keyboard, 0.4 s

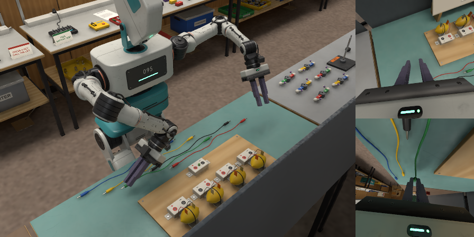R -215 980 829, -61 60 -52, 64 -1 -77, 11. L 374 882 1206, 27 83 -50, -88 0 -47, 30. Base. Camera 1035, -1 63 78, 100 2 0

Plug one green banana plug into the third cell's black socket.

R> d35 r65 s5 i9 e13 l15 x10
